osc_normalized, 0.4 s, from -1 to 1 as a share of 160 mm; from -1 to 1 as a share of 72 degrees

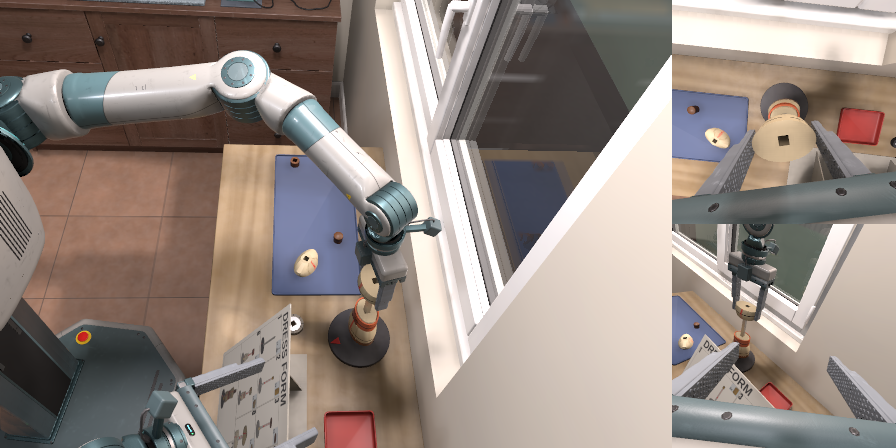R 629 -192 400, 71 56 -43, 67 -72 17, 128. L 773 95 266, 4 2 -100, 38 -92 0, 79. Base. Camera 666 -423 1189, 2 58 -81, 99 9 8

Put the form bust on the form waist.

[0.000, 0.000, 0.000, 0.000, 0.000, 0.000, -1.00, 0.001, 0.001, -0.263, 0.000, 0.000, 0.000, -0.07, 0.000, 0.000, 0.000]
